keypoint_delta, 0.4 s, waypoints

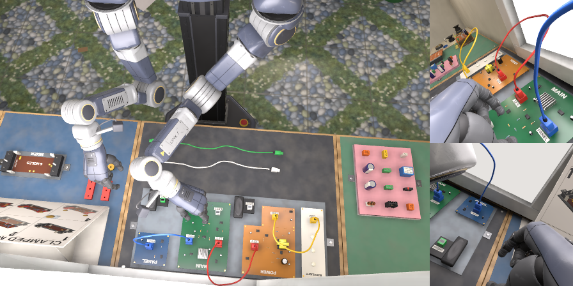R -306 974 294, 28 96 -2, -9 0 -100, 24, tips 15 20 125, 16 74 126, 6 43 75, -10 40 66, -22 39 60. L -71 1014 175, 10 96 -27, -95 17 27, 22, tips 17 -21 124, 15 -73 126, 6 -44 67, -10 -42 60, -22 -40 55. Base. Camera 1092, -1 92 38, 100 1 0

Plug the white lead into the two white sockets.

R555493507398507504398506513t500501500i500500500m500500500r499500500l500500500 L526487513543507548534494516t500501500i500499500m500500507r500502506l500501505 B500500500
